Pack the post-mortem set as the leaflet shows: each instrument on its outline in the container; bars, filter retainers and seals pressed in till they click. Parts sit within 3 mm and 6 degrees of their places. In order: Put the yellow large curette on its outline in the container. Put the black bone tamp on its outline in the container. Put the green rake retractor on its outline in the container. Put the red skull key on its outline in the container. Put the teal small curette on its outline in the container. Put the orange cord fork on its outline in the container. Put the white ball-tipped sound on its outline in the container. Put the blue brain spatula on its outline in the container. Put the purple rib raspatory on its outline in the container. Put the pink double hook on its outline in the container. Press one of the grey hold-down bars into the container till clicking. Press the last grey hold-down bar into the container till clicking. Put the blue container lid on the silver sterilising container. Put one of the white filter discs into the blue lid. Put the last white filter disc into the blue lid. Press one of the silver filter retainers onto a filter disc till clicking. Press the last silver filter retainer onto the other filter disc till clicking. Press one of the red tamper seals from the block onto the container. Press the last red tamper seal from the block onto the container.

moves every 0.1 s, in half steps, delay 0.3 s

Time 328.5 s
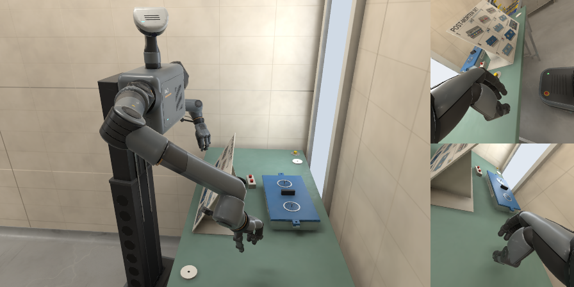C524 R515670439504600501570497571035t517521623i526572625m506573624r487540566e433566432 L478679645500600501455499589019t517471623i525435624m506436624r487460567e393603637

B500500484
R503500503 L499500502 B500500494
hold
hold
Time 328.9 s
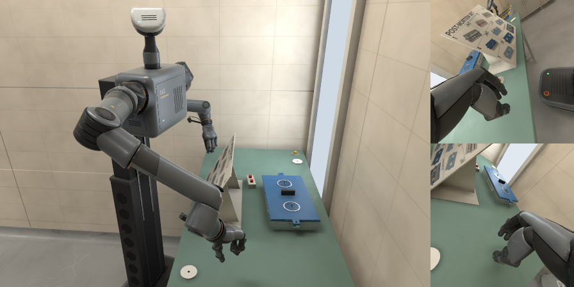C524 R504670431504600501577497564035t517521623i526572625m506573624r487540566e421566432 L486679640500600501464499593019t517471623i525435624m506436624r487460567e400602640

hold
hold
hold
R500506500 L500506500
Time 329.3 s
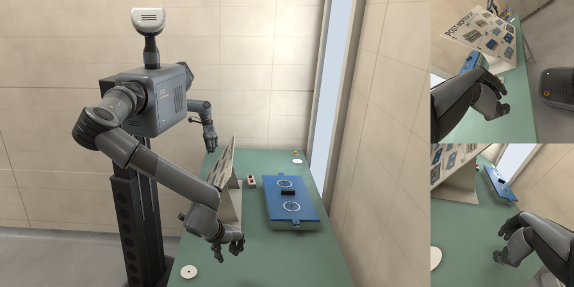C524 R504670432504600501577497564035t517521623i526572625m506573624r487540566e421566432 L485679640500600501463499593019t517471623i525435624m506436624r487460567e400602640

R500518500e500518500 L500520500e500518500
R500532500e498534500 L500532500e500534500
R500536500e498538500 L500534500e498538500
R500524500e500526500 L500524500e500526500
R500510500 Le500512500
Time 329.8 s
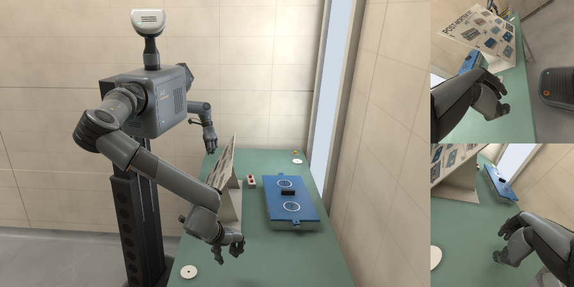C524 R504675432504600501577497564035t517521623i526572625m506573624r487540566e421570432 L485684640500600501463499593019t517471623i525435624m506436624r487460567e400606640

hold
hold
hold
hold
